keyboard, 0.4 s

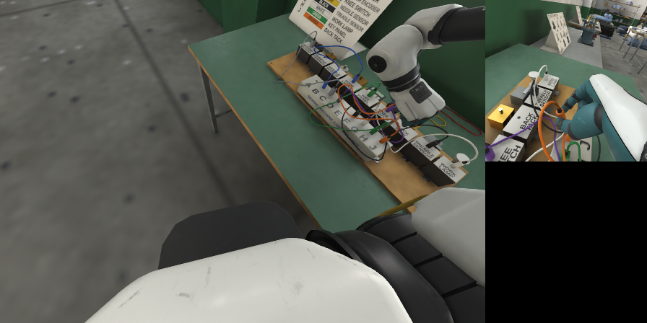R 500 366 301, 49 87 5, 48 -22 -85, 2, tips 16 34 125, 16 58 126, 7 45 64, -10 43 57, -22 42 51. Base. Head -12 57. Camera 524, 3 92 40, 100 -3 0

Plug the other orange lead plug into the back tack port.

> d41 f12 w15 i11 e9 l8 x2 thumb 0 8 -4 index 0 -6 -4 middle 0 0 -1 ring 0 0 -1
